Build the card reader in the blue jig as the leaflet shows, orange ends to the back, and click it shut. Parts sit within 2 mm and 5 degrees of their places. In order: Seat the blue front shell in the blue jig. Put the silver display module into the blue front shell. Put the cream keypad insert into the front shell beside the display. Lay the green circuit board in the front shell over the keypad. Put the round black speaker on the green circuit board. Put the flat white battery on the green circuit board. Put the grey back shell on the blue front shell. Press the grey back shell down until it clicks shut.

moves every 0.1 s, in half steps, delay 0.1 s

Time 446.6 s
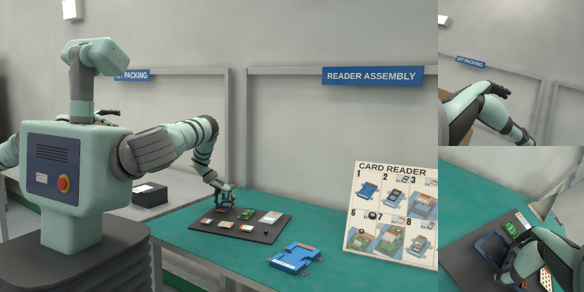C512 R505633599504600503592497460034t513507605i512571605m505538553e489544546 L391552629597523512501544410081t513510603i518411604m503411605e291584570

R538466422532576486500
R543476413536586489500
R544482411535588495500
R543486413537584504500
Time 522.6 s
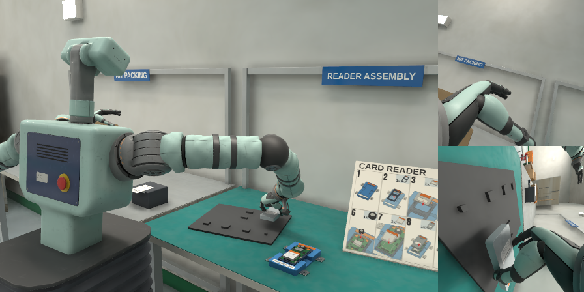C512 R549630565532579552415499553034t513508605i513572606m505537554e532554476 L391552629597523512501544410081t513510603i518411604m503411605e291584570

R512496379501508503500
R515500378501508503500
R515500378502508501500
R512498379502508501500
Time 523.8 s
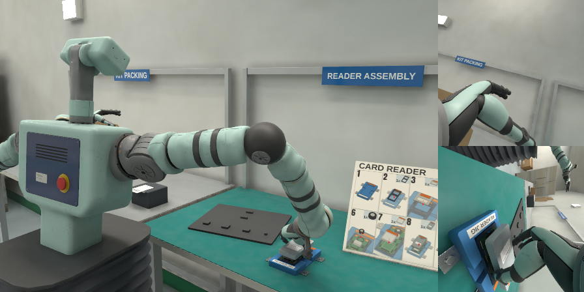C512 R556634506538578549424496565034t513508605i513572606m505538553e523542443 L391552629597523512501544410081t513510603i518411604m503411605e291584570

hold
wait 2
R498498499
hold
R497498501
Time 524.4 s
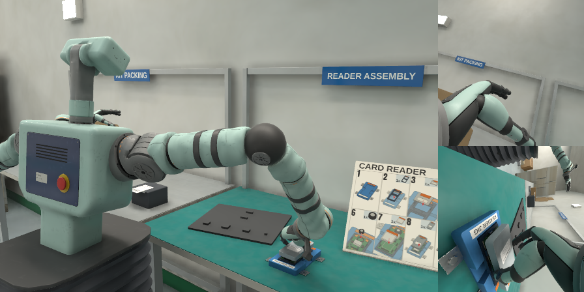C512 R556634506538579549424496565034t513508605i513572606m505538553e523542443 L391552629597523512501544410081t513510603i518411604m503411605e291584570

hold
hold
hold
R497500497
R498504495502502501500
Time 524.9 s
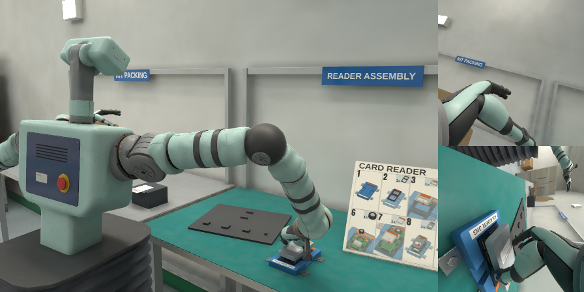C512 R556634506538579549424496565034t513508605i513572606m505538553e523542443 L391552629597523512501544410081t513510603i518411604m503411605e291584570

R498506495
R499506497
R497504501
R496500505
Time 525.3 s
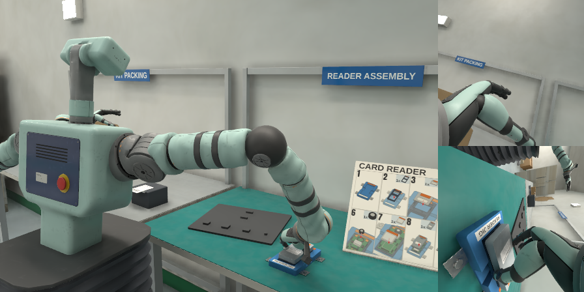C512 R556636506538578549425495566035t513508605i513572606m505538553e524544444 L391552629597523512501544410081t513510603i518411604m503411605e291584570

R497500503494500498500
R497500501491500495500
R498498499
R498496499498498499500
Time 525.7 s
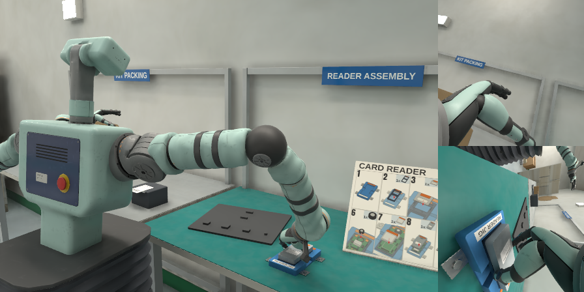C512 R556637507539579546425499566035t513508605i513572606m505538553e524543444 L391552629597523512501544410081t513510603i518411604m503411605e291584570

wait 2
Rt501507500i500493500
Rt500502500i500498500
Rt500499500i500501500
Rt500499500i500501500
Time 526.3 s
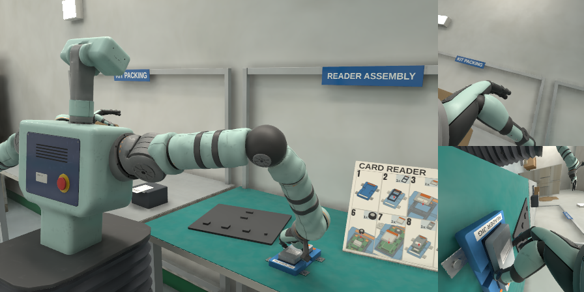C512 R556637507539580546424499565035t513507605i513573606m505538553e524543444 L391552629597523512501544410081t513510603i518411604m503411605e291584570

Rt500498500i500502500
Rt500498500i500502500
Rt500497500i500503500
Rt500497500i500501500m500499503
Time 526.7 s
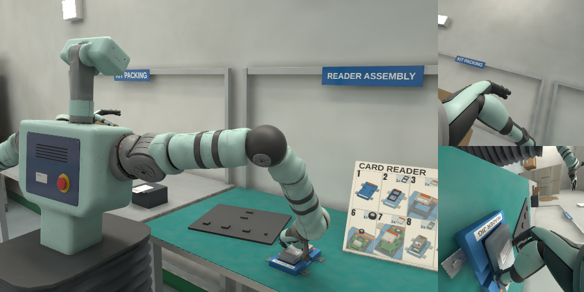C512 R556637507539580546424499565040t513505605i513576606m505538553e524543444 L391552629597523512501544410081t513510603i518411604m503411605e291584570

R499498497t500497500i500501500m500500505
Rm500500505
Rm500500505
Rm500499504
Rm500499504
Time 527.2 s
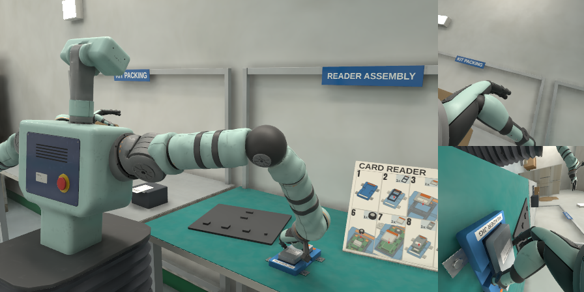C512 R556637506539580546424499565042t513502605i513576606m505537559e524543444 L391552629597523512501544410081t513510603i518411604m503411605e291584570

R498494499
R498484499
R498472499
R502466501494502504500
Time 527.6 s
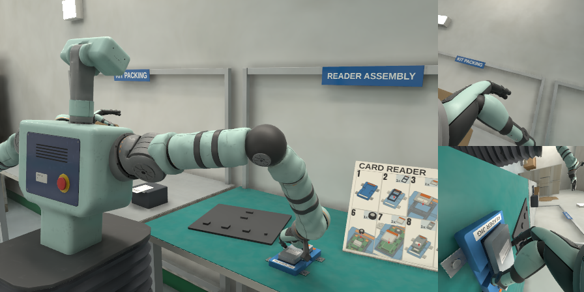C512 R556635507539580546424499565042t513502605i513576606m505536562e523541443 L391552629597523512501544410081t513510603i518411604m503411605e291584570

R502468505488500509500
R502476505488500511500
R503484503488500509500
R502492501492500506500
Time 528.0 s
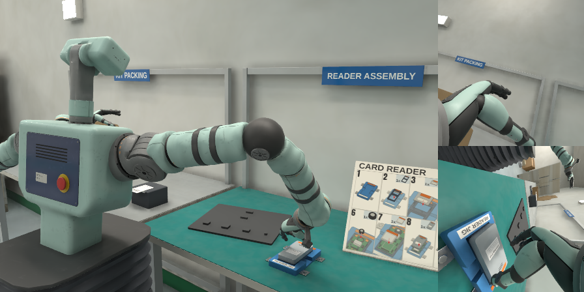C512 R556629507534585540424500565042t513502605i513576606m505536562e522539443 L391552629597523512501544410081t513510603i518411604m503411605e291584570

hold
hold
hold
Rt513508501i500508498m500500505
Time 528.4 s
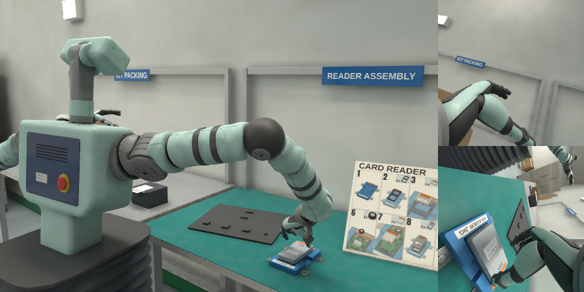C512 R557629507533587537424500565042t513502605i513576606m505536562e523539443 L391552629597523512501544410081t513510603i518411604m503411605e291584570

Rt537528495i503519495m498509526
Rt547549481i506533485m497545542
Rt533564466i508536478m498582525
Rt502562461i507524482m500583497
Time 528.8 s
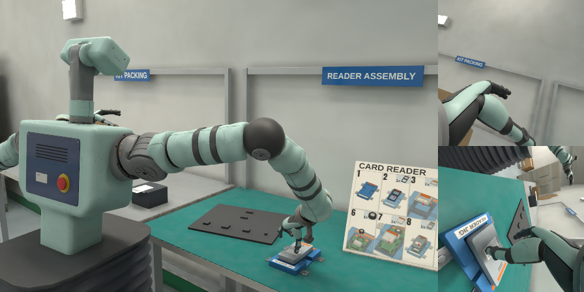C512 R557629507533587537424500565034t562545590i518608593m502576606e523539443 L391552629597523512501544410081t513510603i518411604m503411605e291584570

Ri504512489
Rt484520488i502502498m501512492
Rt493503500i498494506m500494504
Rt495490508i493469521m500465516
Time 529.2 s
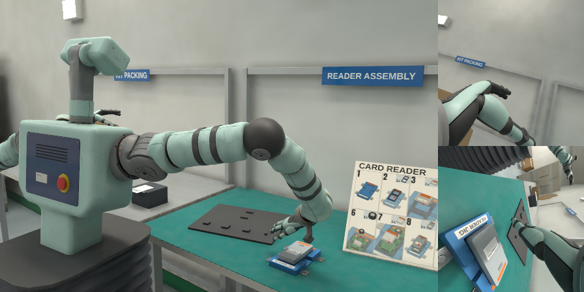C512 R557629507533587537424500565022t550585564i522618585m503622593e523539443 L391552629597523512501544410081t513510603i518411604m503411605e291584570

Rt491477511i491442524m500428501
Rt482467507i495432514m502424471
Rt473462498i499451503m502449458
Rt480473494i501476498
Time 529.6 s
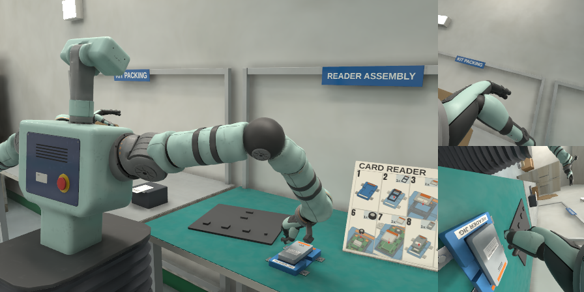C512 R557629507533587537424500565000t532555574i514551607m505540576e523539443 L391552629597523512501544410081t513510603i518411604m503411605e291584570

Ri500492498
Rt494494498i500497499m500499496
R498498499t498498499i500499500
R498506499t497498498i501497499
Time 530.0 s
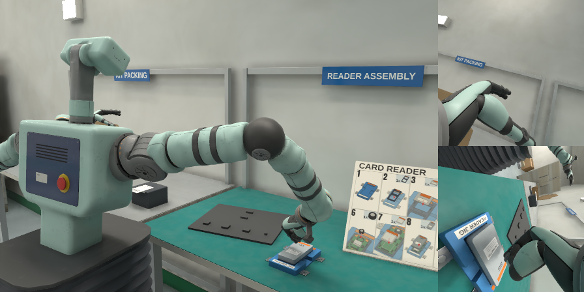C512 R557629507533587537424500565000t519539569i514543605m505537563e523539443 L391552629597523512501544410081t513510603i518411604m503411605e291584570

R498516499502498501500
R500518500
R500516500t500499500i500499500
R499512497i500499500
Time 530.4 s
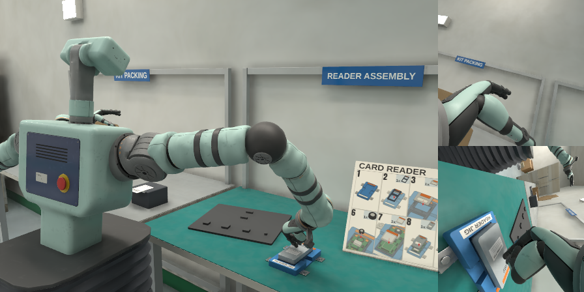C512 R557633508532587538424499565000t517538567i515540605m505537563e524542445 L391552629597523512501544410081t513510603i518411604m503411605e291584570

R498510499i499500500
R498512499
R499516497i500501500
R501518496
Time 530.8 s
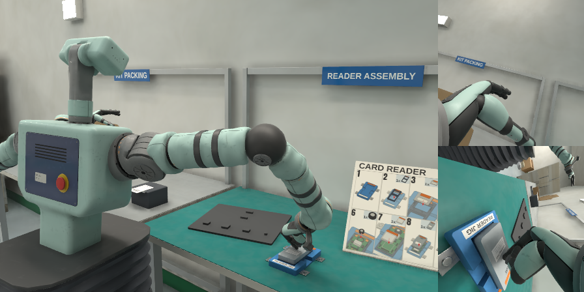C512 R556634508532586539424499565000t518537568i515538604m505537563e524543445 L390552629597523512501544410081t513510603i518411604m503411605e291584570

R501520496i500502501
Ri499505502
R502518494
Ri499504501
Ri499504501
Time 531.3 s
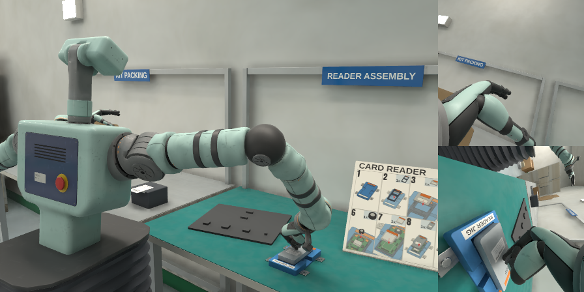C512 R556634508533586539424500565000t518537568i515537604m505537563e524544445 L390552629597522512501544410081t513510603i518411604m503411605e291584570

hold
R502506494i499503501
R502488494i499504501
R504450495i499504501
R507414492
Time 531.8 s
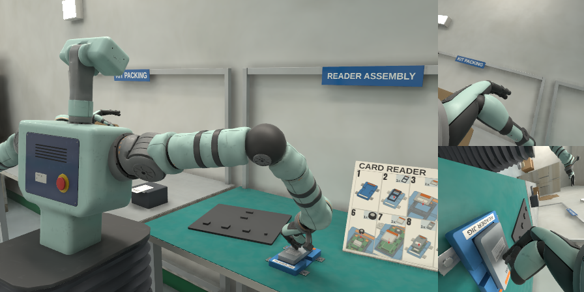C512 R557634508532587538424500565000t518537568i515538604m505537563e524543445 L391552629597523512501544410081t513510603i518411604m503411605e291584570

R524404479i500501500
R542414464
R558442456
R568470452i500503501
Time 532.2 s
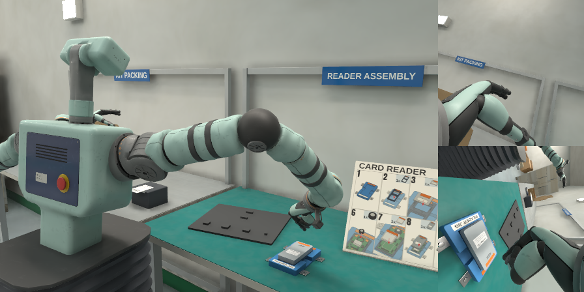C512 R562615503532587538424500565000t518537568i515538604m505537563e519534441 L391552629597523512501544410081t513510603i518411604m503411605e291584570

R564488455
R554496462
R535498474i499501500
R516498484
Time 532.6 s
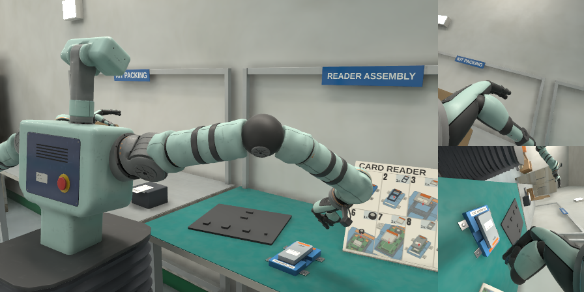C512 R577612493531587539424499565000t518537568i515538604m505537563e523539444 L392552629597523512501544410081t513510603i518411604m503411605e291584570

hold
Ri500503501
R498496499
hold
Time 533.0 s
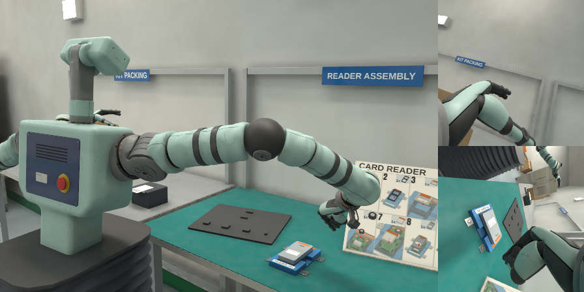C512 R579612492532587538424499565000t518537568i515538604m505537563e523539444 L391552629597523512501544410081t513510603i518411604m503411605e291584570

Ri500501500
hold
Rt500501501i499504501
Rt499499514i498517504m500501509
Rt497484532i499531504m499512529
Rt496465535i501543501m498531540
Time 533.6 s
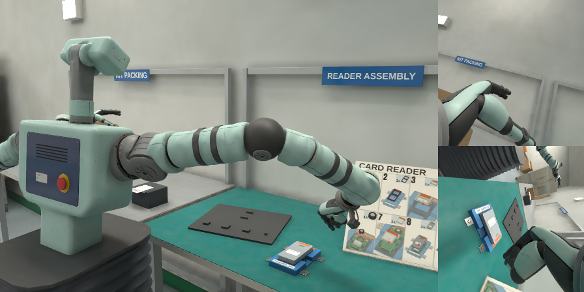C512 R579612492532587538424499565000t517537575i514545606m505536568e523539444 L391552629597523512501544410081t513510603i518411604m503411605e291584570

Rt496456522i503538497m499549532
Ri502526496m500537515
Rt499482499i503512497m500524502
Rt500492498m500511499
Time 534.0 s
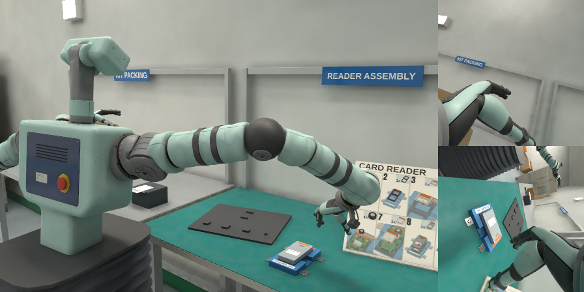C512 R579612492532587538424499565076t513495605i516586605m504581606e523539444 L391552629597523512501544410081t513510603i518411604m503411605e291584570

hold
hold
hold
Rm500501500
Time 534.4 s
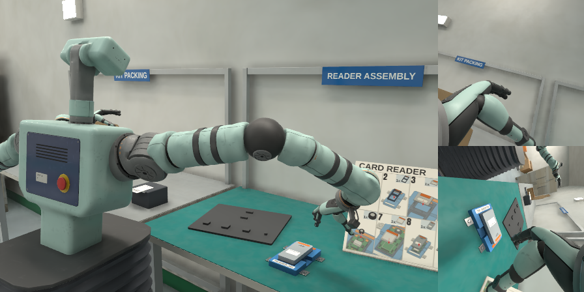C512 R579612492532587538424499565081t513489603i518589604m503589605e523539444 L391552629597523512501544410081t513510603i518411604m503411605e291584570

hold
hold
hold
hold
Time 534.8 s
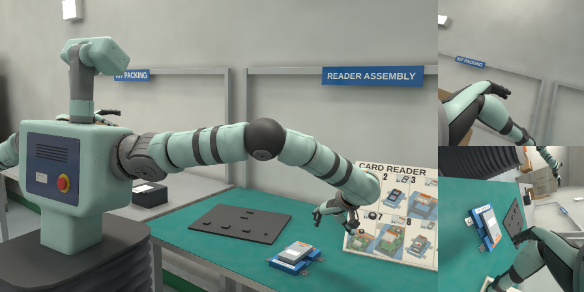C512 R579612492532587538424499565081t513489603i518589604m503590605e523539444 L391552629597523512501544410081t513510603i518411604m503411605e291584570

hold
hold
hold
hold
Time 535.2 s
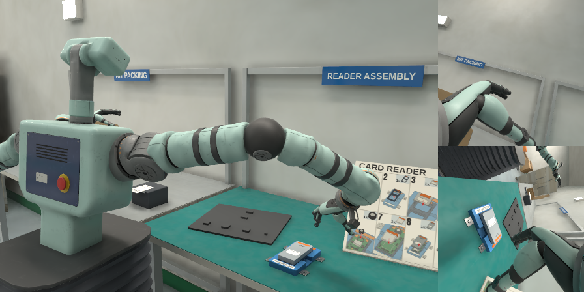C512 R579612492532587538424499565081t513489603i518589604m503590605e523539444 L391552629597523512501544410081t513510603i518411604m503411605e291584570

done
